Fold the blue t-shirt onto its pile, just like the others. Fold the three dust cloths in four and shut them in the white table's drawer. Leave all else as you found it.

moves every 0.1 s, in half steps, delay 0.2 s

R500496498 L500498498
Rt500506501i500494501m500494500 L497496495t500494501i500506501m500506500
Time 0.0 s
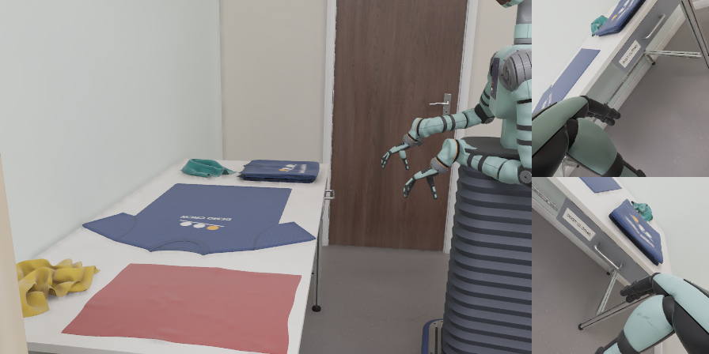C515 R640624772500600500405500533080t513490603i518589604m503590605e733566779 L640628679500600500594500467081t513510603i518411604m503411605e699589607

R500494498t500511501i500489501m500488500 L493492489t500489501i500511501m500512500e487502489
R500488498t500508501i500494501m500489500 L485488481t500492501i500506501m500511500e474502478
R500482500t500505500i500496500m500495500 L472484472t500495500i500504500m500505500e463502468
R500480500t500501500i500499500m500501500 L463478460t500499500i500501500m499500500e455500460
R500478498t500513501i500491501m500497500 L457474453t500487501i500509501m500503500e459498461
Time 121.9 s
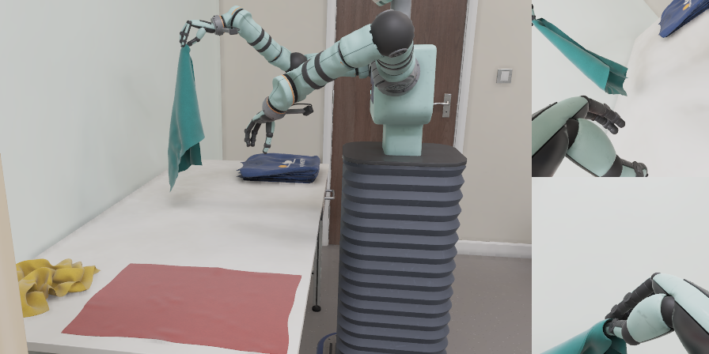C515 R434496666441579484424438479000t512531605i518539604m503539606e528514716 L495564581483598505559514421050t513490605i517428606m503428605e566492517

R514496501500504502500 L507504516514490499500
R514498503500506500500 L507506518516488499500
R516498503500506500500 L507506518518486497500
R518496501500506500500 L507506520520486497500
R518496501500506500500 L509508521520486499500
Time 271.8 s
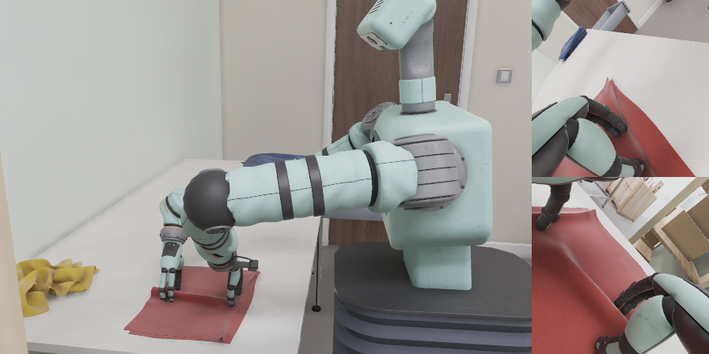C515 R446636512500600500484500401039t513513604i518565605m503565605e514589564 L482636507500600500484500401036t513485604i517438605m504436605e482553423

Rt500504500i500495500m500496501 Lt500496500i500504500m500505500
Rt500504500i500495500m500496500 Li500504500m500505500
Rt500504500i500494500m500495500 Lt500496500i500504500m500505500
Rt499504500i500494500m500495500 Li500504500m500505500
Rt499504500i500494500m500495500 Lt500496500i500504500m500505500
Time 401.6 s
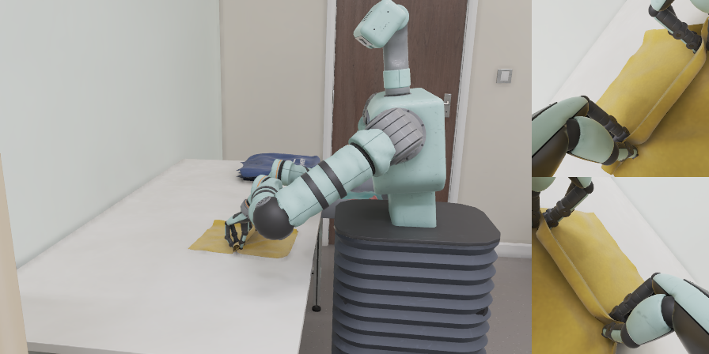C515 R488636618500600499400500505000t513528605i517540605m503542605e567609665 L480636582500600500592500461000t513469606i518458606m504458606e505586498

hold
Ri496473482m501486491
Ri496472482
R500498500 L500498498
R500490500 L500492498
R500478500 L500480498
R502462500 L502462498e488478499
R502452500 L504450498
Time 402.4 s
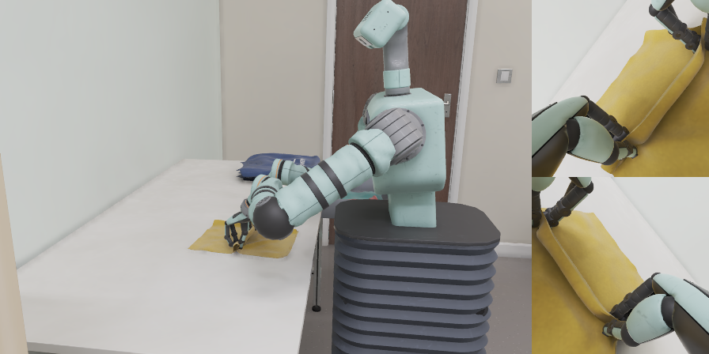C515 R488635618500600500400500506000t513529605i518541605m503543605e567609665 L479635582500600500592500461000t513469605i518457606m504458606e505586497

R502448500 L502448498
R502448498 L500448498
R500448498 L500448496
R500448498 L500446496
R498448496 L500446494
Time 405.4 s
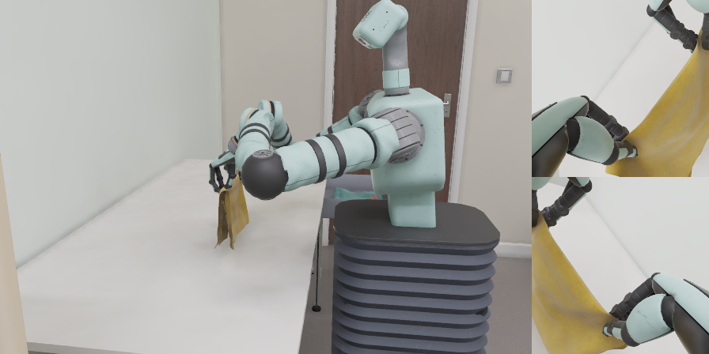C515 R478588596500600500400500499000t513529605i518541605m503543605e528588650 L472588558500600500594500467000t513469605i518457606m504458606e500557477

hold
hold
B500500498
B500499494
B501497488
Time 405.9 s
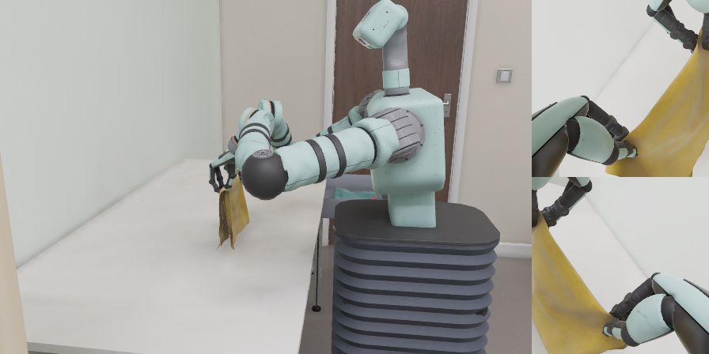C515 R478588596500600500400500499000t513529605i518541605m503543605e528588650 L472588559500600500594500467000t513469605i518457606m504458606e500557477

B501496481
B501496474
B501494468
B502493462
L502496502 B502492456
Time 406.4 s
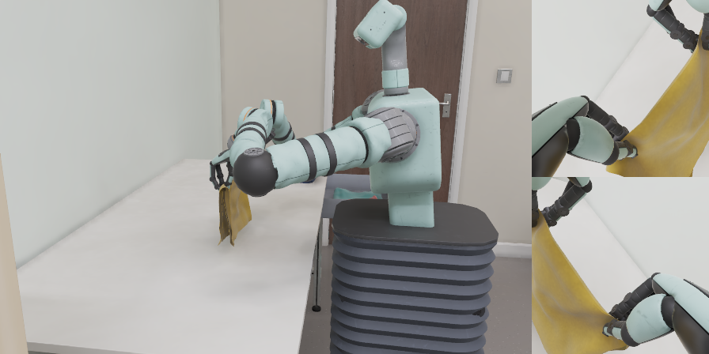C515 R480589604500600500400500504000t513529605i518541605m503543605e533588655 L472588567500600500592500462000t513469605i518457606m504458606e495557484

B502491450
B502490445
L504496501500500500500 B503489441
B503488436
B502488432
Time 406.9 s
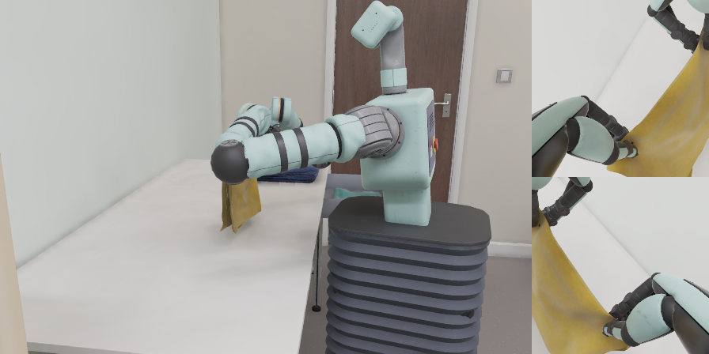C515 R488589628500600500402500522000t513529605i518541605m503543605e550588669 L474588593500600500584500446000t514469605i518457606m504458605e482557508

B503487428
B503486426
B503486423
B503486420
B503485419
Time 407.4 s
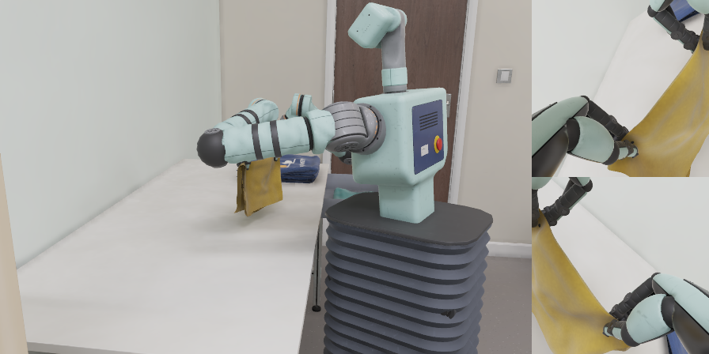C515 R508589661500600500412500547000t513529605i518541605m503543605e579588684 L485588631500600500567500426000t514469605i518457606m504458605e470557546

B503485418
B503485418
B503484418
B503485418
B503485419
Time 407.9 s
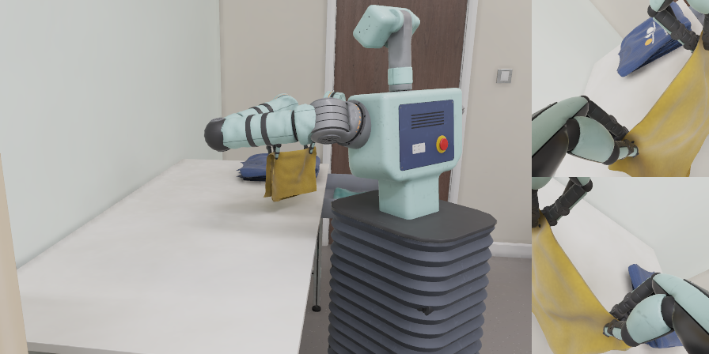C515 R542589691500600500431500572000t513530605i518541605m503543605e616588691 L510588669500600500540500408000t515469605i518457606m504459605e470557593

B503485421
B503486423
B503487426
Rt507542474 B503487429
B502488433
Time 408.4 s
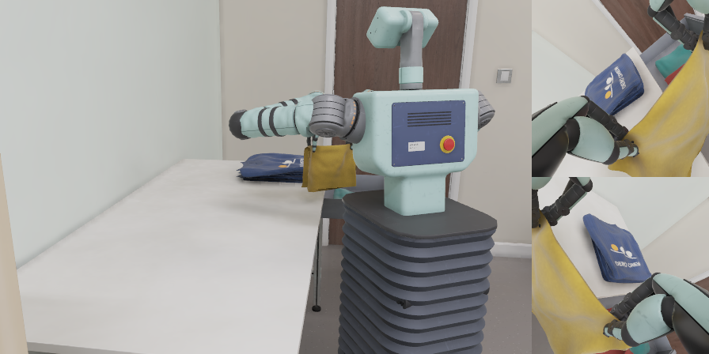C515 R583589709500600500456500590000t512530605i518541605m503543605e653588686 L546588698500600500510500401000t515469605i518457606m504459605e484557638

B502488437
B503489441
B502490446
B502491451
Lm501513492 B502492457
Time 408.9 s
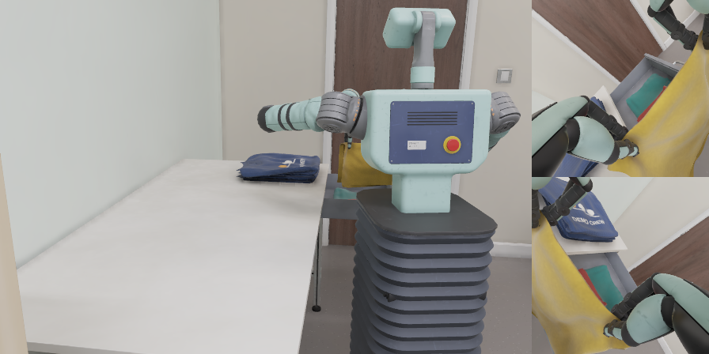C515 R619589713500600500481500598000t512530605i518541605m503543605e681588673 L581588712500600500485500401000t515469605i518457606m504459605e506557670

B502494463
B501495469
B501495475
B501496482
B501498488
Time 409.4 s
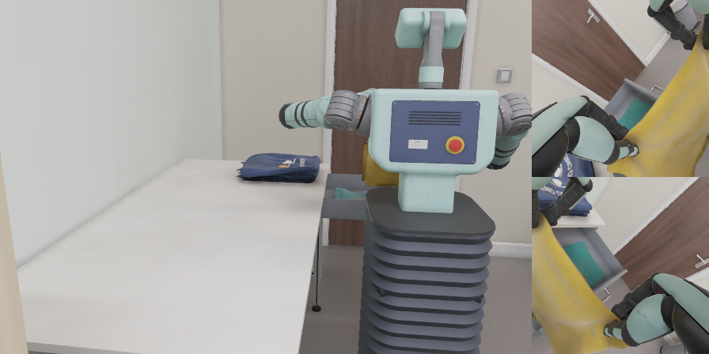C515 R642589711500600500496500600000t512530605i518541605m503543605e697588662 L604588716500600500469500405000t516469605i518457606m504460605e523557687

hold
B504501499
B514505500
B526509501
B536512501
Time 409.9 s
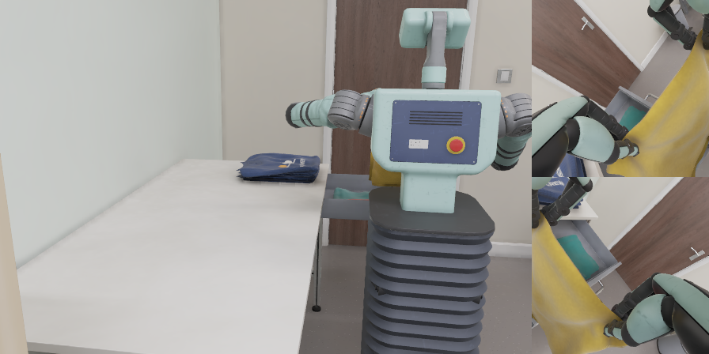C515 R648588710500600500501500600000t512530605i518541605m503543605e701588659 L610588717500600500465500406000t516469605i518457606m504460605e528557691

B545515501
B552517501
B556518501
B557519501
B556519500
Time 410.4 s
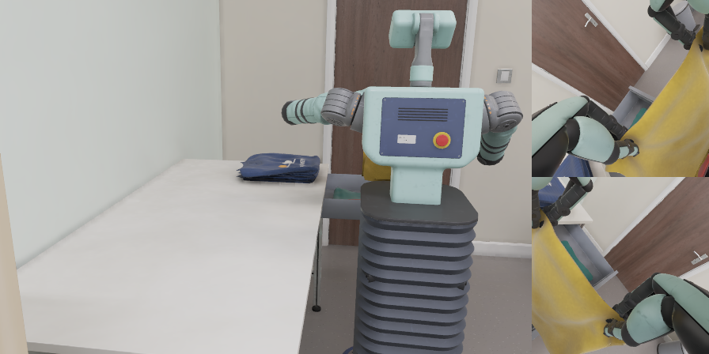C515 R644589733500600500500500600000t512530605i518541605m503543605e697588682 L607588740500600500466500406000t516469605i518457606m504460605e525557713

B552517500
B546515501
B538513501
B529509500
L501494492 B517505500
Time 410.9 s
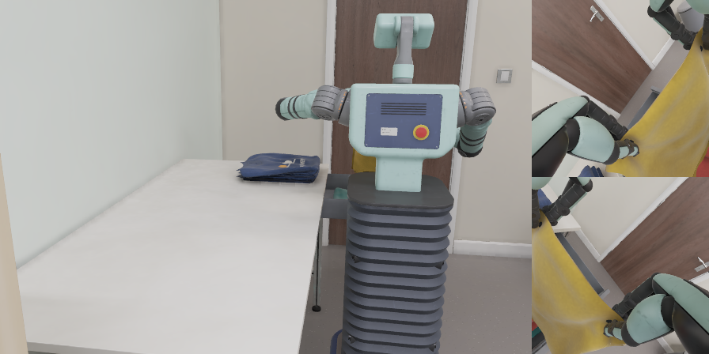C515 R639589765500600499500501600000t512530605i518541605m503543605e693588713 L602589771500600500466500406000t516469605i518457606m504460605e520557743

hold
hold
hold
hold
hold
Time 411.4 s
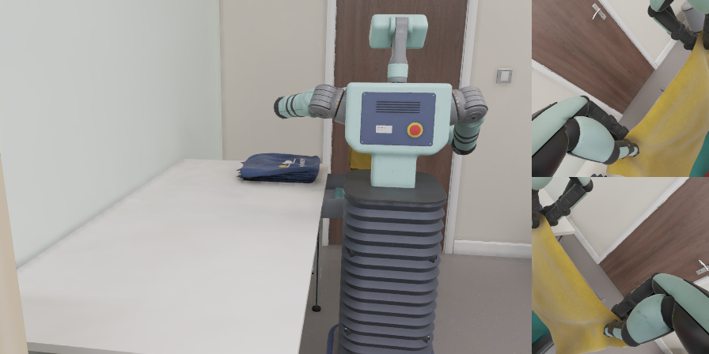C515 R638589772500600500500500600000t512530605i518541605m503543605e692588721 L601588779500600500466500406000t516469605i518457606m504460605e519556752

hold
hold
hold
hold
hold
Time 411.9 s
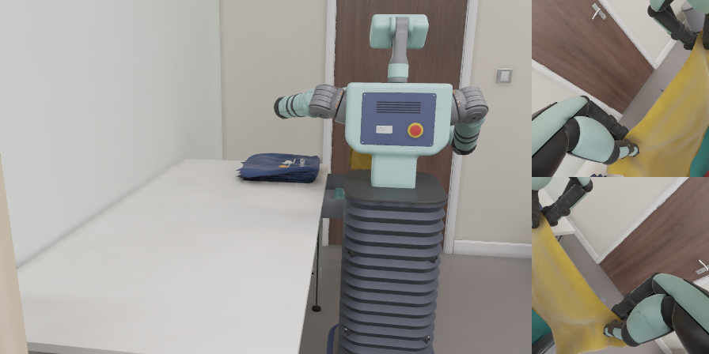C515 R638589773500600500500500600000t512530605i518541605m503543605e692588721 L601589779500600500466500406000t516469605i518457606m504460605e519557752

hold
hold
hold
hold
hold
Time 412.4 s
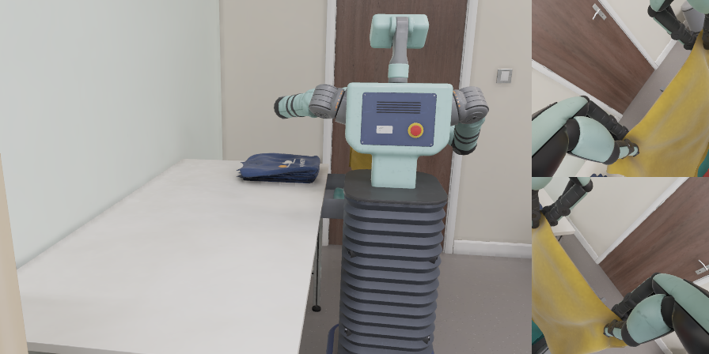C515 R638589772500600500500500600000t512530605i518541605m503543605e692588721 L601588779500600500466500406000t516469605i518457606m504460605e519557752

hold
hold
hold
hold
hold
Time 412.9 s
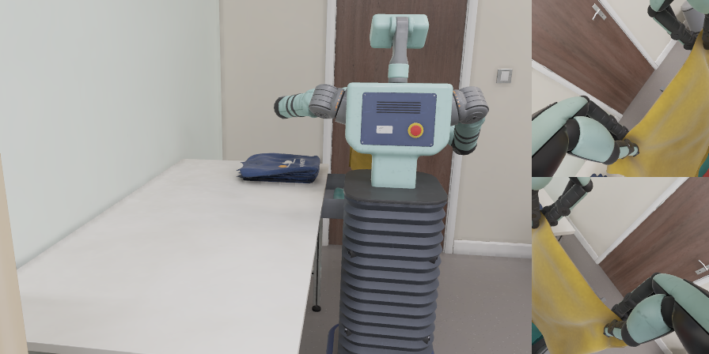C515 R638589772500600500500500600000t512530605i518541605m503543605e692588721 L601588779500600500466500406000t516469605i518457606m504460605e519557752

hold
hold
hold
hold
hold
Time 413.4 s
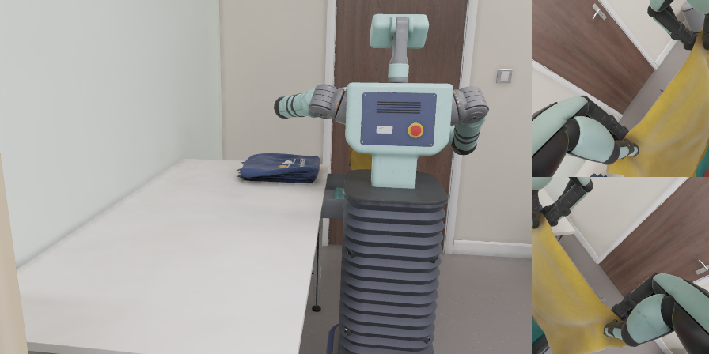C515 R638589772500600500500500600000t512530605i518541605m503543605e692588721 L601588779500600500466500406000t516469605i518457606m504460605e519557752

hold
hold
hold
hold
hold
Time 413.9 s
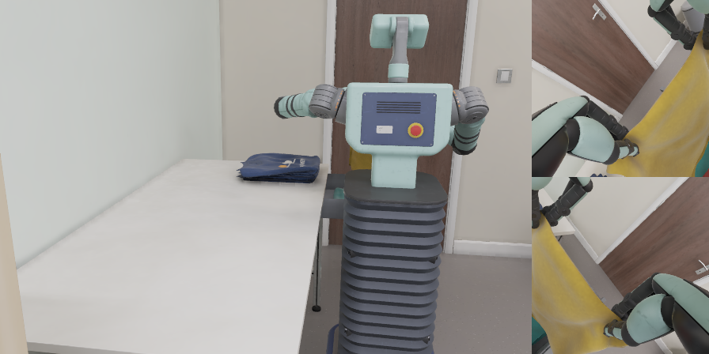C515 R638589772500600500500500600000t512530605i518541605m503543605e692588721 L601588779500600500466500406000t516469605i518457606m504460605e519557752

hold
hold
hold
hold
hold
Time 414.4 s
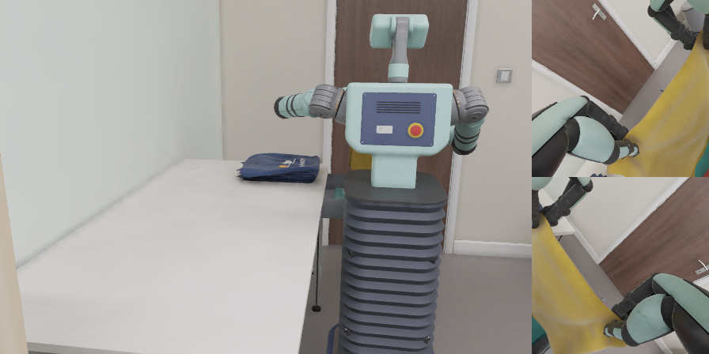C515 R638589772500600500500500600000t512530605i518541605m503543605e692588721 L601588779500600500466500406000t516469605i518457606m504460605e519557752

hold
hold
hold
hold
hold
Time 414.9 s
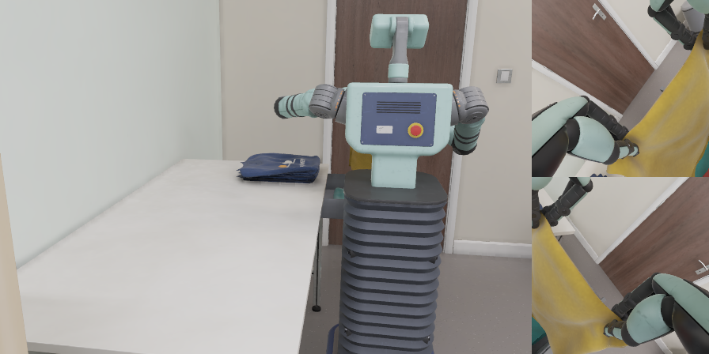C515 R638589772500600500500500600000t512530605i518541605m503543605e692588721 L601588779500600500466500406000t516469605i518457606m504460605e519557752

hold
R495502494 L495502494
R487506491500498500500 L487508491500498502500
R477514488500496500500 L477514488500496504500
R471520485500494500500 L469520485502496504500
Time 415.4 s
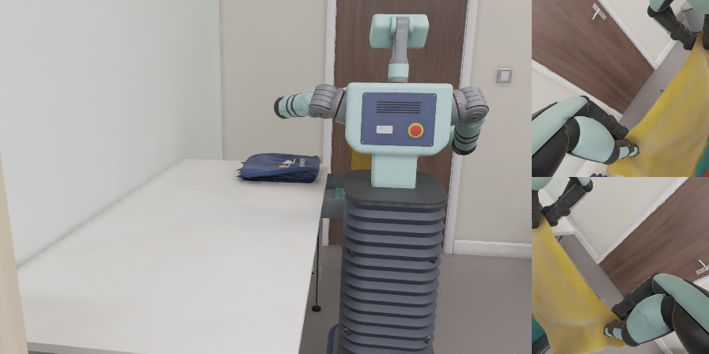C515 R638589772500600500500500600000t512530605i518541605m503543605e691588721 L601589778500600500466500406000t516469605i518457606m504460605e519557752

R466522483500494500500 L466524483502494504500
R466524481500494500500 L466524481501494506500
R466524481502492500500 L466524481501496506500
R466524483502492500500 L466524483500494504500
R468524483500494502500 L466526483500494504500
